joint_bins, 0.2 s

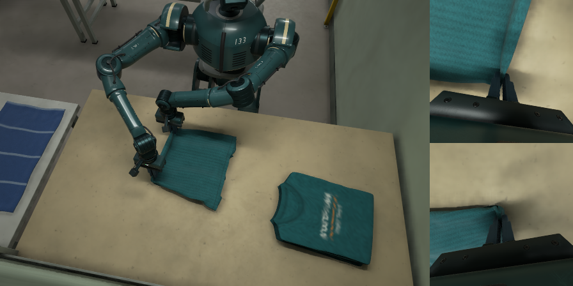R joints 94 32 -114 79 -87 63 51, 566 -193 840, 14 2 -99, -7 -100 -3, 6. L joints 95 -21 -113 75 -81 70 89, 349 -172 839, 4 4 -100, -7 -100 -4, 7. Torso joints 364. Base. Camera 953 138 1934, -47 -9 -88, -21 98 1

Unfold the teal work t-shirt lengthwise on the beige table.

130 125 130 128 129 131 130 0 132 134 130 137 129 129 130 0 128 128 128 128
